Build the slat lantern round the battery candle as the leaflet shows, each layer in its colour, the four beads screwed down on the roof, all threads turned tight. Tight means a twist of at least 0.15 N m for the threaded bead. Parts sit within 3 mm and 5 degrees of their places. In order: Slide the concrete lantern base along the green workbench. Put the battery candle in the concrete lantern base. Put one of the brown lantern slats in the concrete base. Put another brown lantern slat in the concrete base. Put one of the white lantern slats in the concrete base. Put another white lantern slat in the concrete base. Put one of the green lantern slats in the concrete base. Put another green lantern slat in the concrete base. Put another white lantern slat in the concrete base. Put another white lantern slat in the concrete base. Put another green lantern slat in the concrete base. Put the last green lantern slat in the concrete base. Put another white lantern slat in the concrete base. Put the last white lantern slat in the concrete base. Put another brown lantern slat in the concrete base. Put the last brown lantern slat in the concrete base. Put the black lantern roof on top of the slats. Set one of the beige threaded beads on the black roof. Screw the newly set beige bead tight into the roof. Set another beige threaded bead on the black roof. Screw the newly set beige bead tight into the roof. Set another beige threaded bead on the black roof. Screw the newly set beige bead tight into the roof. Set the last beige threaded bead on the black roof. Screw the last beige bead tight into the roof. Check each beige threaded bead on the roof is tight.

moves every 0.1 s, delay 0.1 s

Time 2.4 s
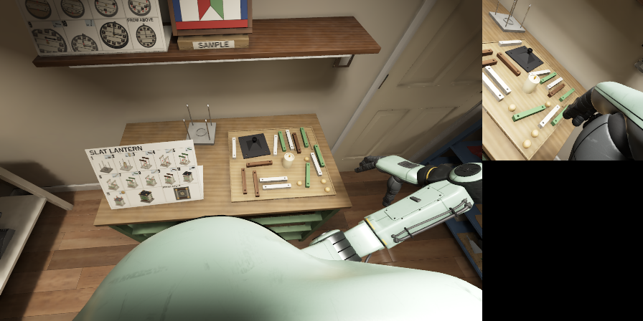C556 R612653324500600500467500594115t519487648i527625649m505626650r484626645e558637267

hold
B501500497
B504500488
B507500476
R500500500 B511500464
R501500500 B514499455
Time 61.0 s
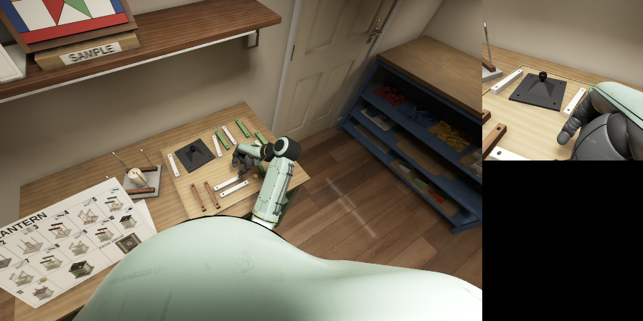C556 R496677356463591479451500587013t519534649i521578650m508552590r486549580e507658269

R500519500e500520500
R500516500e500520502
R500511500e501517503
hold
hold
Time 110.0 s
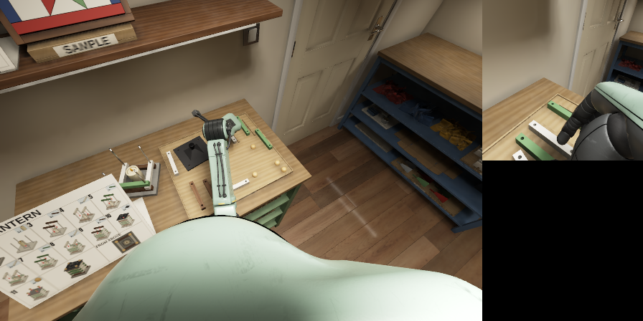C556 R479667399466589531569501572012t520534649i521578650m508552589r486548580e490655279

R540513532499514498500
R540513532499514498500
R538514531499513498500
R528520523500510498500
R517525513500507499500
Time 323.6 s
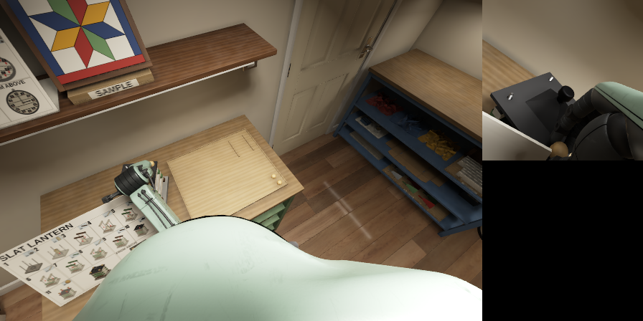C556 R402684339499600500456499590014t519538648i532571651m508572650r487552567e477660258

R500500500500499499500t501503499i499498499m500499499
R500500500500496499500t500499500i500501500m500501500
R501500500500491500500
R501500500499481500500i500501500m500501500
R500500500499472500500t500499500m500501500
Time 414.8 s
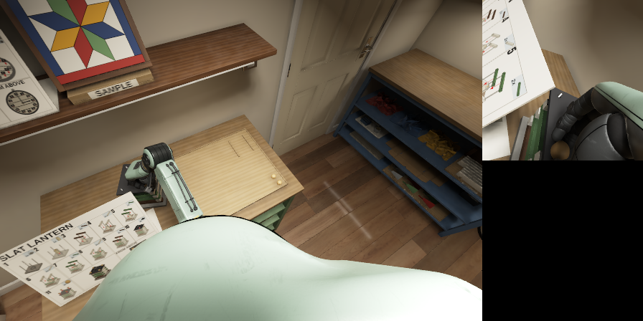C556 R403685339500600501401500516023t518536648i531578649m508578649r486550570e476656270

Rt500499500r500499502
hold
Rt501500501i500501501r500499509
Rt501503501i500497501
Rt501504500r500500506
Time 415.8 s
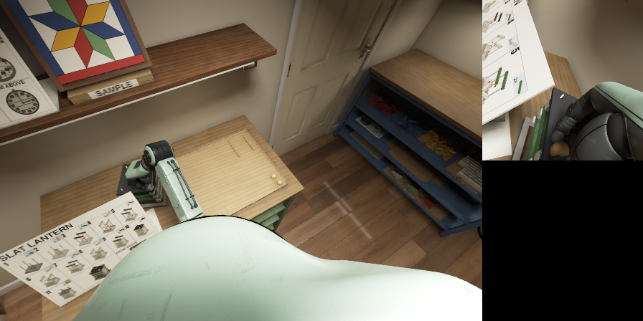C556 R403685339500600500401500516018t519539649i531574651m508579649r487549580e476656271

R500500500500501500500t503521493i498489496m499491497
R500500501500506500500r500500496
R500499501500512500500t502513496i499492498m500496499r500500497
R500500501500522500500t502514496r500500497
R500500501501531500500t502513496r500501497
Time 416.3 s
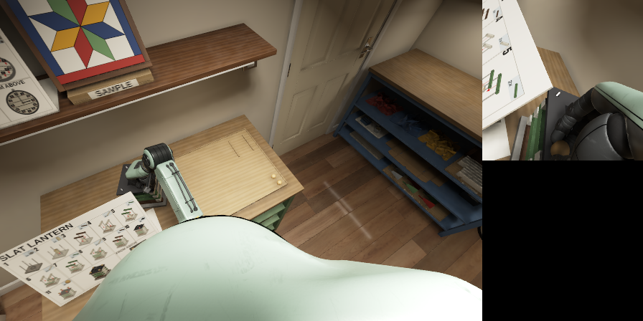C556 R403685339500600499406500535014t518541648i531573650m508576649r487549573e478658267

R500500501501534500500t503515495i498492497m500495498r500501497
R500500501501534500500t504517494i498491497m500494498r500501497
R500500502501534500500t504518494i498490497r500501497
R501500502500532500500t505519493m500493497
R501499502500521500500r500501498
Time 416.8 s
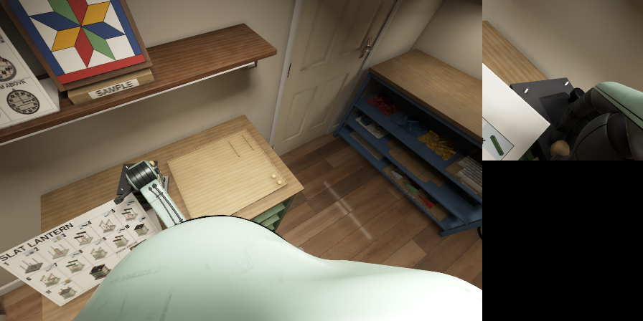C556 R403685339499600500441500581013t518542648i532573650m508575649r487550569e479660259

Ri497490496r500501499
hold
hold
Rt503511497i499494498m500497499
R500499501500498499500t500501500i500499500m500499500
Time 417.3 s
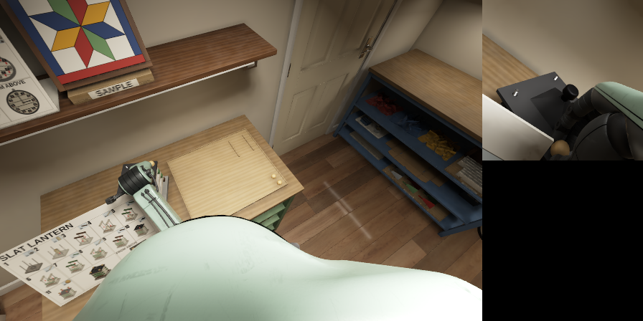C556 R403685339499600500451500587013t518542648i531573649m508575648r487551567e478660258

R500499501500496499500t500499500i500501500m500501500
R501499501500492500500
R501500501500483500500t500500499i500501500m500501500
R501500500500474500500i500501500m500502500
R501500500500470500500t499499500i500502500m500502500
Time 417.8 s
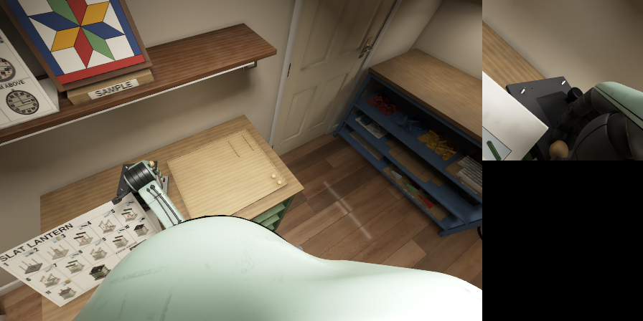C556 R403685339500600501431500572019t518538648i532575650m508577649r487551567e479660260

R500500500499469500500m500502500
R500500500499468500500m500501500
R500500500500470500500m500499500
R500500500500481500500t500499500r500499501
Rt501498500i499501500r500498505
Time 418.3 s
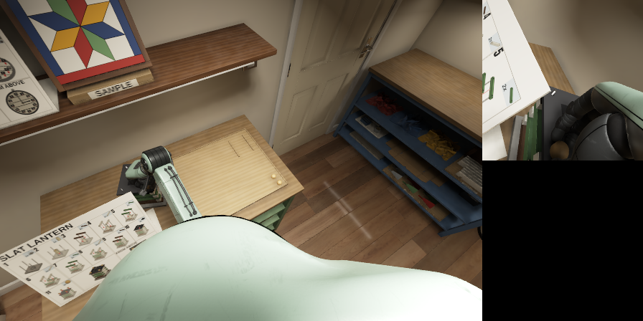C556 R403685339500600501405500530021t518537648i532577650m508578649r487551568e478658266

Rr500498506
Rm500500501r500499507
Rt501499500r500499506
hold
R500501500r500500502
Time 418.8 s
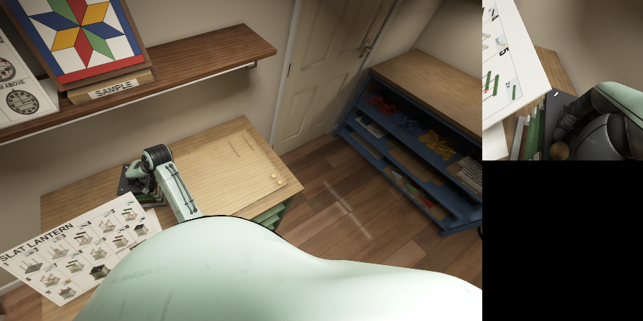C556 R403685339500600501404500528024t519535648i531578650m508578650r487548577e477657268

Rm500501500r500500502
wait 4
Rt500499501
hold
hold
Rt500504500i500496500m500496500
Rt500506500i500495500m500495500
Rt500506500i500495500m500495500
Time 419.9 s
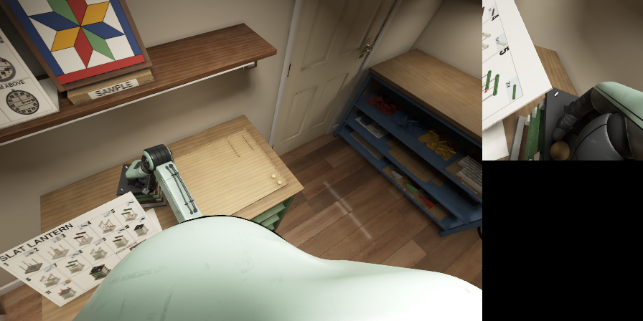C556 R403685339500600501404500528021t519536649i531576650m508577650r487548579e477657268

Rt500505500i500499500m500501500
Rt501506498i499497499m500497499
Rt502514495i499494498m500493497r500500497
Rt502519493i498490497m500489496r500500496
Rt502514496i499492498m500492497
R500500500500504500500t501514496m500492497r500500497
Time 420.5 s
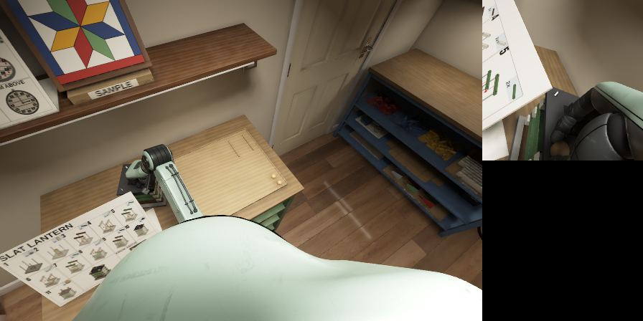C556 R403685339500600501404500528014t519541648i531573650m508575650r487548577e477657268

R501501501500510500500r500500497
R501501501500518500500r500500497
R501501501500526500500t503516495i498492498m499491497r500501497
R500501501500529500500t504519494i498491497m499490496r500501497
R501501501500529500500t505521493i498490496m499489495r500501497
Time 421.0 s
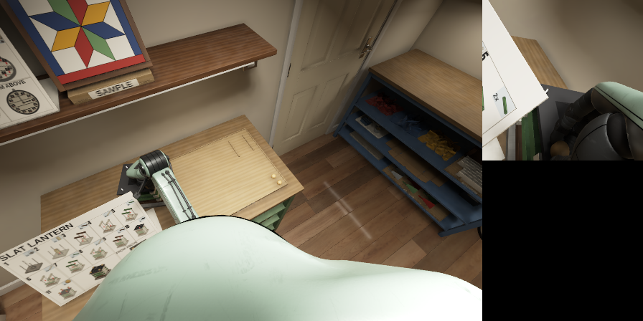C556 R403685339500600500414500552014t518540648i532572650m508575650r487549572e479659264

R501501501500530500500r500501497
R501501501501529499500r500501498
R501500501501520499500i497491497m500490496r500502499
hold
hold
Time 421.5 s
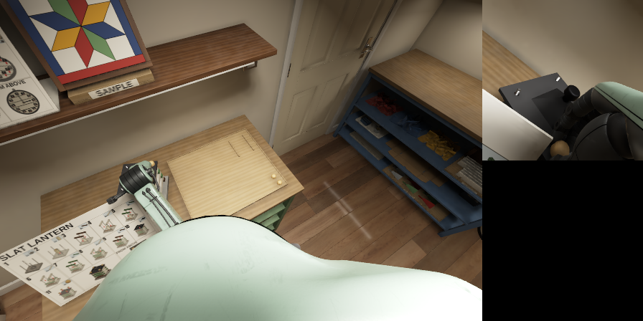C556 R403685339500600500450500587013t518541648i532572649m508574649r487551568e478660258

Rt505519493m500491496
R501500501500499500500t502509498i499496499m500496499
R501500501500496500500t499500500i500499500m499500500
R501500501500491500500t500499500i500501500m500501500
R501500501500481500500
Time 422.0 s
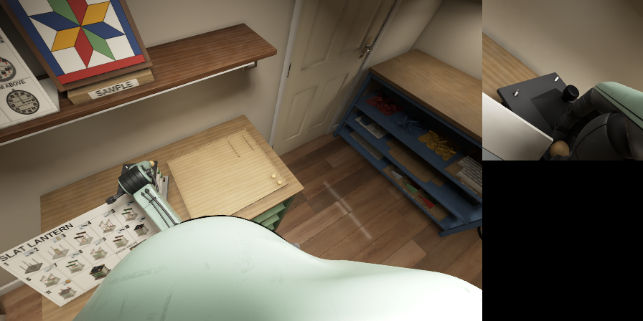C556 R403685339500600500447499585016t518539649i532573650m508575650r487552568e478660258

R501500500500472499500t500500499i500501500m500501500
R501500500500467500500t500499500i500502500m500502500
R501501500499465500500t500497500i500503500m500504500
R500500500499464500500t499496500i500503499m500504499
R500500500499466500500t500497500m500502500
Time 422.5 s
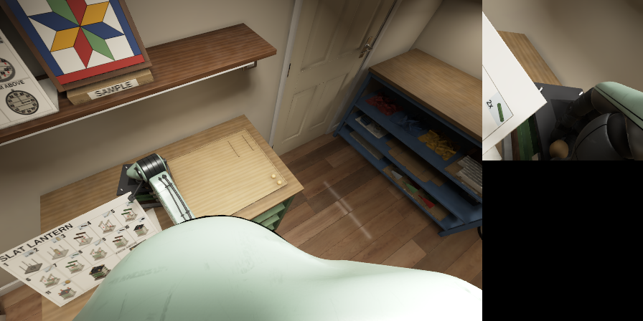C556 R403685339501600501410500543022t518536648i532577650m508578650r487552568e478658266

R500500500500479501500t500499500m500499500r500499501
Rt501500500i499500500r500498505
R500499500499499500500i499500501r500499506
Rr500499507
R500500500r500499506
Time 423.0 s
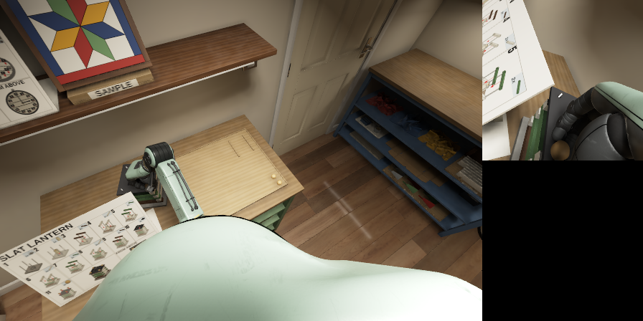C556 R403685339500600500402500519025t519535648i531578650m508578649r487550573e476657270

Rt501501500i500498500m500499500r500498505
Rt501504500i500495500m500496500r500499503
Ri500494500
Rt500504500i500494499m500496500
Rt500503500i499499499m500501500
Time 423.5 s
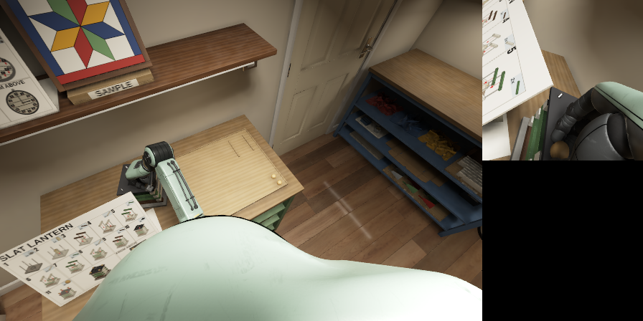C556 R403685339500600500402500519018t520538648i531574650m508576650r487548579e477657270

Rt500503499i499497499m500498499
Rt501511497i499493499m500494498r500500497
Rt502517494i498489497m500490496r500500496
R500500500500501500500t501513496i498491497m500493497
R501500501500506500500t501514496i498491497m500492497r500500497
R501500501500512500500r500500497
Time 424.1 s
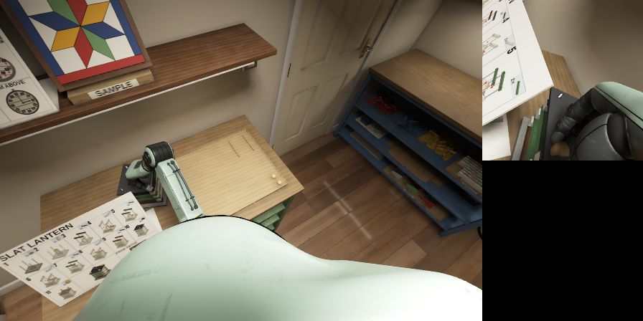C556 R403685339500600500402500521014t519540648i531572650m508574649r487548576e477657269

R501501501500522500500t502516495r500500497
R501501501501531500500t504518494i498490497m499490496r500501497
R501501501501534499500t505520494i498490497m499489496r500501497
R501501502500534499500t505520493r500501497
R502501503500533500500t507520493r500501497
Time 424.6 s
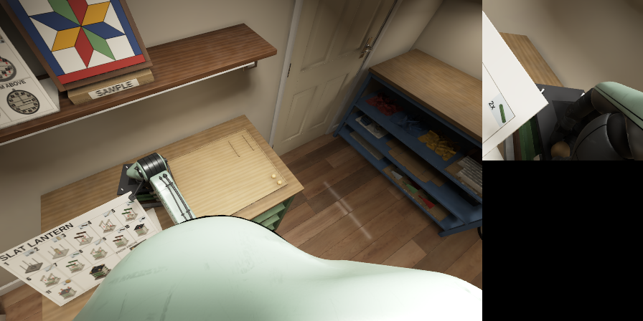C556 R403685339500600500424500565014t516540648i532571650m508575650r487549571e479659261

R502501502501531500500
R502500502501520499500t509521493m499487495r500502498
hold
R503500503500502500500
Ri499496498
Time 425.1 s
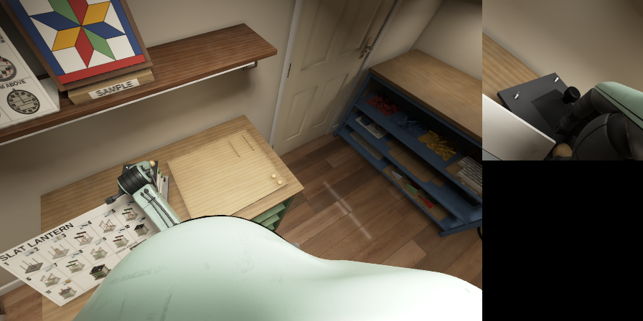C556 R403685339500600500451500587013t518540648i531567649m508576650r487552567e478660258

R502500502t505516495i499497499m500490496
Rt502505499i500499500m500496499
Rt500499500i499500500m499500500
Ri499500500m499501500
Rm500501500
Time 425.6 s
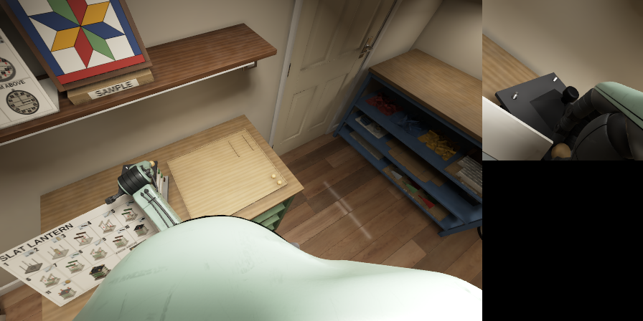C556 R403685339500600500451500587017t518537648i531569650m507577650r487552567e478660258

Rt500500499i500500499m500502500
Rt500498499i500502499m500504500
Rt500494500i500509500m500507500r500498504
Rt501493501i500512500m501507500r500497507
Rt501497501r500497508
R500498500500499500500i500503501m501503500r500499507
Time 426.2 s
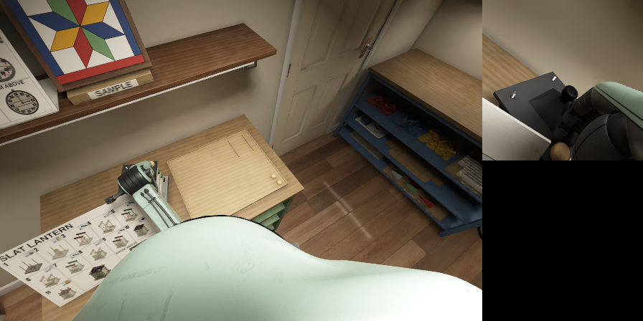C556 R403685339500600500452500588032t518531648i531580649m508584650r487549573e478660258

R503488501500492500500t501501500r500500505
R508480502500487500500m500498500r500500503
R525488506500494500500m500496500
R541503510500503500500m500496500r500500501
R549511511499507500500
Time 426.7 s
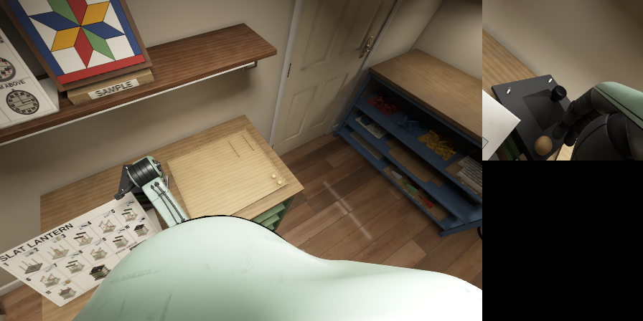C556 R413681342500600501444499583031t519532648i531581650m509582650r487548579e482660258

R550512511499508500500
R549512512500508499500
R549512512500508499500
R549512512501508499500
R550512512501509499500
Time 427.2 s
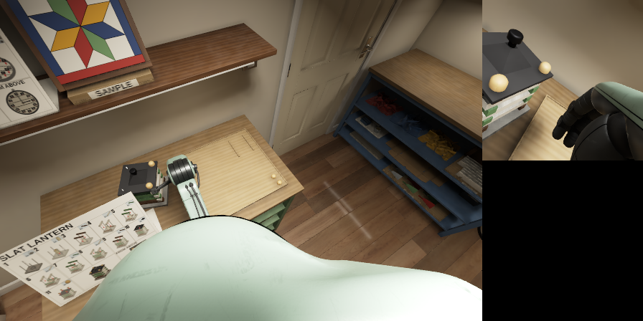C556 R441687349500600500457500590031t519532648i531581650m509581650r487548580e491662250

R550512511500509499500
R549512511500508499500
R549512512500508499500
R549511512500508499500
R549512512500508499500
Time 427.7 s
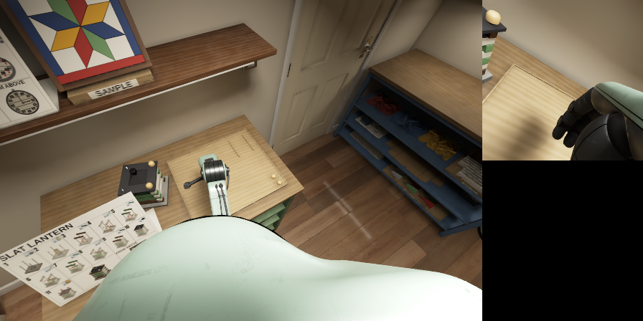C556 R469694355499600500472500596031t519532648i531581650m509581650r487548580e494663247

R549512512501508499500
R550512512501508499500
R549512512500509499500
R549511512500509499500
R549511512500508499500
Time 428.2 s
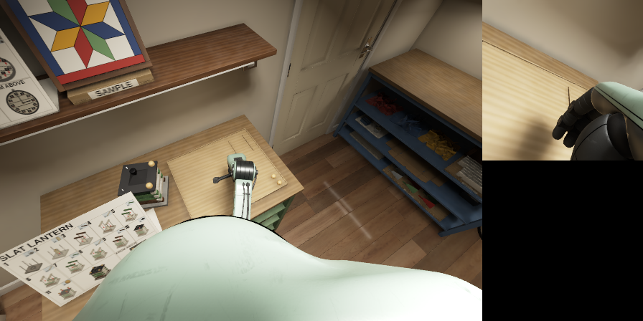C556 R497701362499600500488500599031t519532648i531581650m509581650r487548580e496662249

R549512512500508499500
R550512512500508499500
R550511512501508499500
R549511512501508499500
R549511512500508498500
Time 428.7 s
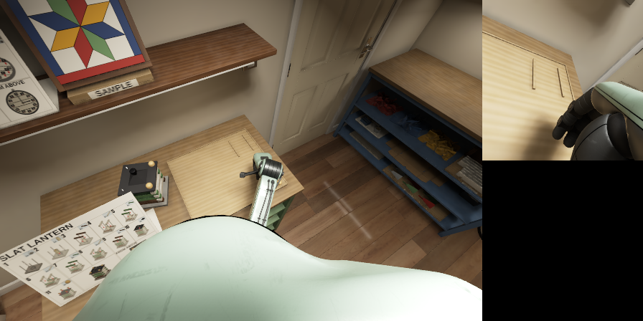C556 R524707368499600500503500600031t519532648i531581650m509581650r487548580e501661257

R547512512500508498500
R535518509500506499500
R522522506500504499500
R510514503
R502504501501501499500
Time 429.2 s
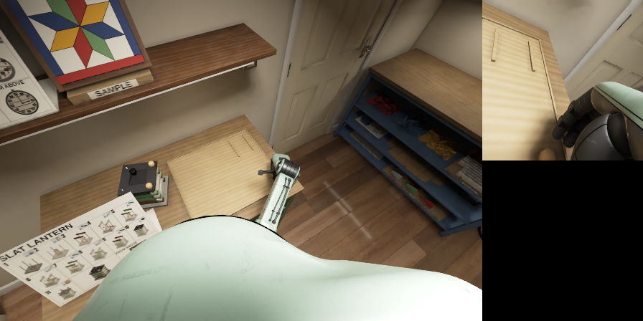C556 R541716372499600499512501599031t519532648i531581650m509581650r487548580e506659264

hold
hold
hold
R499509501
R499517501
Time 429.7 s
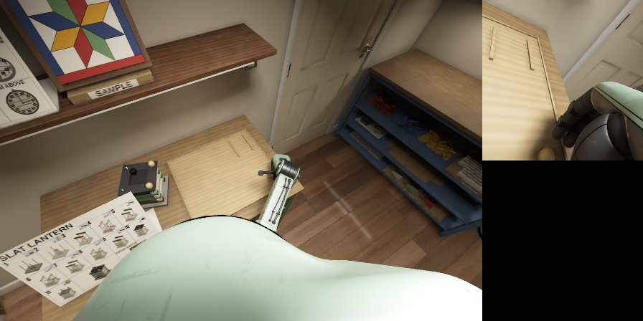C556 R541716373500600500513500599031t519532648i531581650m509581650r487548580e506659264

R498519501500499500500
R499517501
R499510501500500500500
hold
R500500500
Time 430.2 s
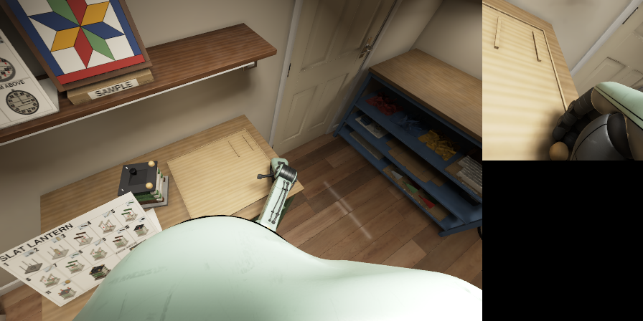C556 R541725373500600500512500599030t519532648i531581650m509581650r487548580e506659265

hold
Rt500501500i500497500m500498500
Rt500504500i500494500m500495500
Ri500494500m500495500
Rt500504500i500494500m500495500
Rt500503500i500494500m500495500
Rt500504500i500493499m500495500
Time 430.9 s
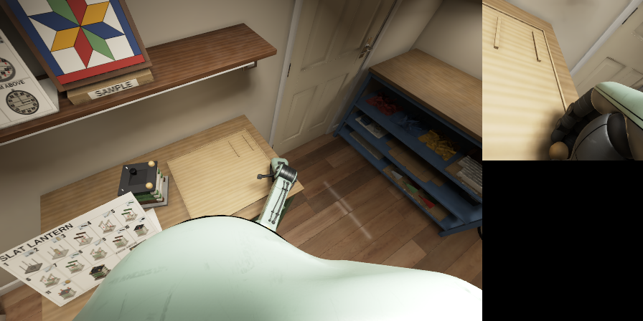C556 R541725373500600500512500599020t520536649i531574651m509575650r487548580e506659265

Rt500501500i500497499m500499500
Rt500505499i499498499m499499499r500500499
Rt501508498i499497499m499497498r500500496
hold
R500497500t501508498i499495499m500496499r500500496
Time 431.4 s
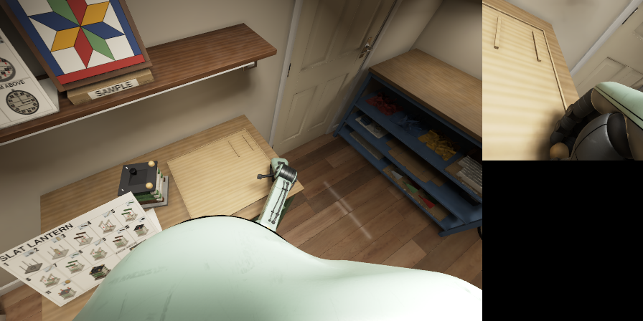C556 R541725373500600500512500599016t520537649i531571650m508573650r487549577e506659265

R498483500500499500500r500500497
R494468499500498500500t500507498r500500497
R485461496500495500500r500501497
R475461494499491500500
R466463492499488500500r500501497
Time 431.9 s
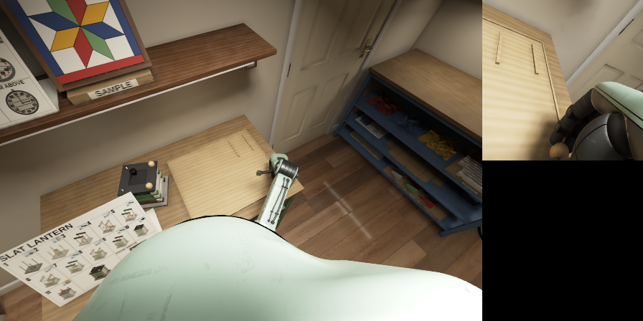C556 R538713372500600501508499600016t520537648i531571650m508573650r487549572e505660263

R461466491500486501500
R458468491499484501500r500501497
R457469491499484501500
R458469491499485501500
R457468490499484501500r500501499
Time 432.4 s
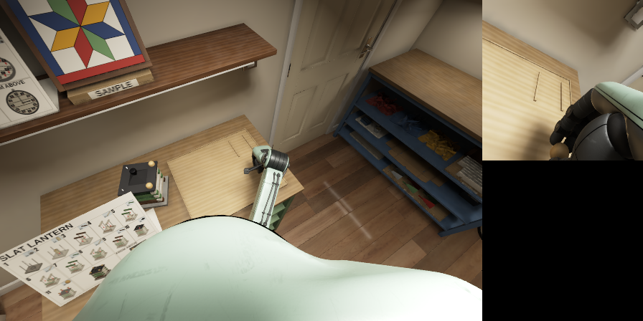C556 R514692367501600501479500598016t520537648i531571650m508573650r487551568e501661260

R457469490499484501500
R456471491499484501500
R454474490499483501500
R452478490499482501500
R450483489499481501500
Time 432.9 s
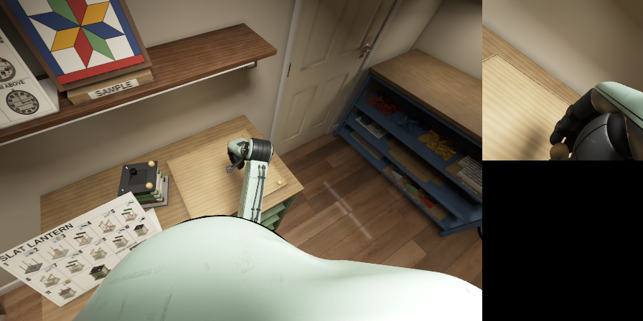C556 R490676361501600500450500587016t520537648i531571650m508573650r487552567e498660263

R449487489499481501500
R449492489500482501500
R448496488500481501500
R448498488499481501500
R448500488499481501500
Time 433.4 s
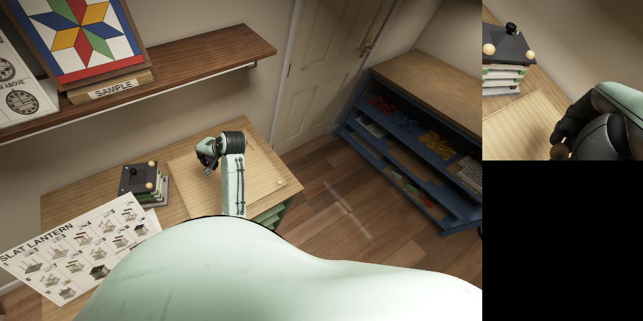C556 R461671355501600501423500563016t520537648i531571650m508573650r487552567e492659268

R448501489500481501500
R448501489500481501500
R449501489500481501500
R449502488499482501500
R448503488499482501500t499507498
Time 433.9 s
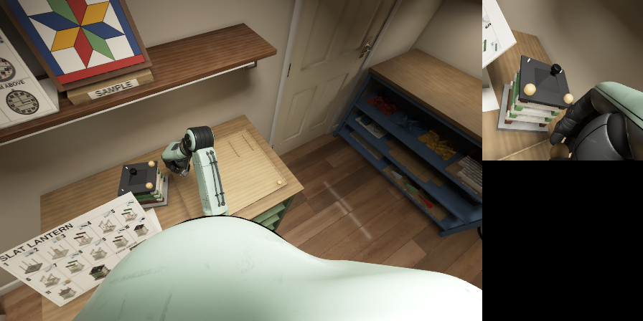C556 R436671349501600501406501535016t520537648i531571650m508573650r487552567e486657272

R448504488500481501500
R448504489500481501500
R448504489500481501500
R449505489500482501500
R448505488500482501500
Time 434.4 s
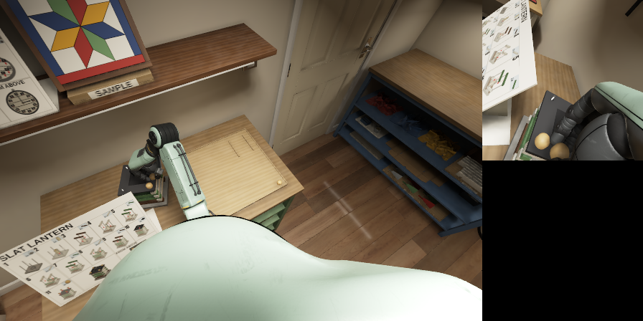C556 R407673343501600500400501500016t519537648i531570650m508573650r487552567e474652280

R448505488500481501500
R450506488500482501500
R458509490500485501500
R469511493500489502500
R484507496500494502500
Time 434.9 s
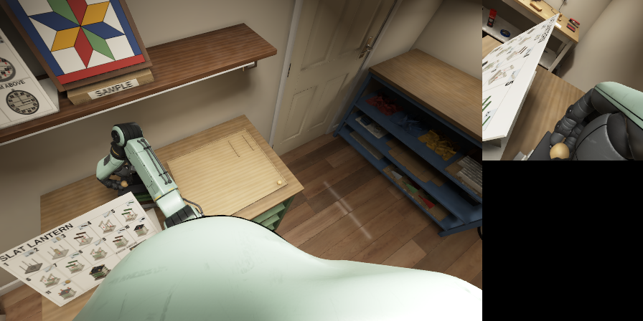C556 R379678336501600500406501465016t519537648i531570650m508573650r487552567e457643287

R495502499
hold
hold
R501502499
R501504497
